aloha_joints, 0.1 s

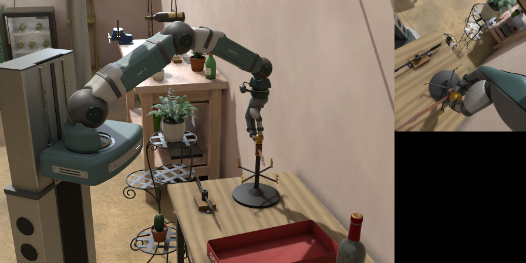R joints -53 54 65 61 -79, 451 463 245, 40 -45 -80, -53 60 -60, 21, tips 17 30 124, 25 65 125, 6 66 125. Torso joints 657. Base. Camera 776 -1085 897, -31 87 -38, 94 34 0
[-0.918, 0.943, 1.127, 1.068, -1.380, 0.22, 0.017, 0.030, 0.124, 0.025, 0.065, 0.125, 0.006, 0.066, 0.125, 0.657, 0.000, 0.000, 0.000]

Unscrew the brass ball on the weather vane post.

[-0.928, 0.874, 1.251, 1.015, -1.893, 0.07, 0.015, 0.050, 0.117, 0.022, 0.052, 0.121, 0.006, 0.055, 0.121, 0.657, 0.000, 0.000, 0.000]
